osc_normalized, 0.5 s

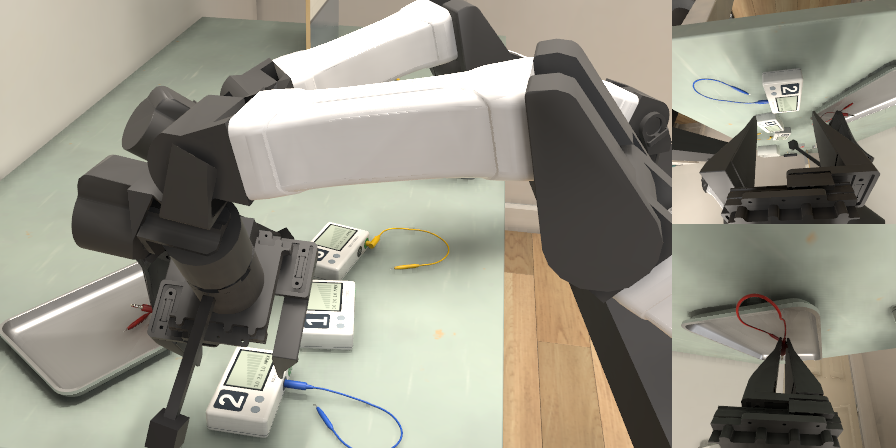R 639 -35 27, 57 26 -78, -41 91 0, 7. L 531 116 81, -6 -56 -82, 99 -15 3, 75. Camera 430 650 542, 2 -86 -51, -100 -3 1

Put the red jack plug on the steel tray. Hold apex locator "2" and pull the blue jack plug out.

[0.006, 0.070, -0.055, 0.015, -0.034, 0.006, 1.00, 0.000, 0.000, 0.000, 0.000, 0.000, 0.000, -0.99]
